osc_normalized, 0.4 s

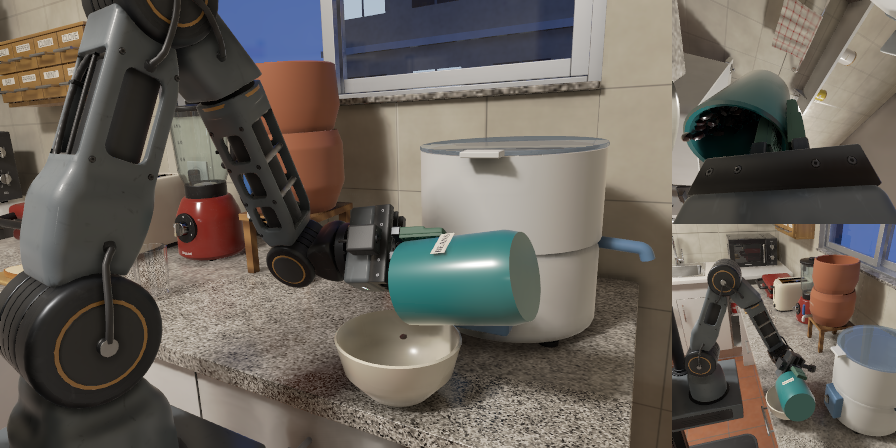R 354 -232 181, 9 -99 13, 53 16 83, 11. Camera -149 -424 340, 81 53 -23, 53 -84 -5

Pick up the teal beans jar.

[0.011, 0.086, 0.004, -0.233, 0.013, 0.005, 0.99]
